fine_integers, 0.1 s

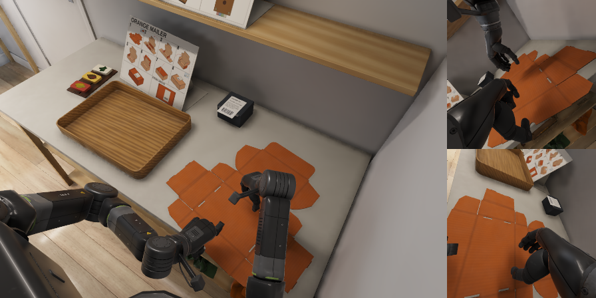R 548 -34 111, -6 -11 -99, 47 88 -12, 47, tips 15 17 124, 21 78 125, 4 80 125, -12 79 122, -28 83 109. L 375 -23 76, 20 0 -98, -98 0 -20, 32, tips 16 -14 108, 16 -78 108, 6 -44 74, -10 -40 66, -21 -39 60. Base. Camera 180 -251 894, 46 42 -78, 68 -73 1
54779,-3423,11147,-7499,-30133,1834,4686,1536,1737,12421,2062,7842,12538,425,8006,12525,-1224,7912,12160,-2780,8287,10943,37511,-2329,7563,-21165,21076,-2160,3151,1571,-1429,10802,1611,-7775,10767,640,-4386,7412,-1017,-3994,6625,-2150,-3938,5982,0,0,0

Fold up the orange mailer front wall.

54724,-3436,10334,-7502,-30134,1853,4129,1475,1866,12472,2061,7410,12540,425,7506,12525,-1224,7544,12159,-2722,7865,10935,37665,-2280,4467,-21150,21077,-2159,2801,1571,-1629,10702,1511,-7776,10767,640,-4286,7412,-1043,-4008,6577,-2050,-3938,5982,4,21,0
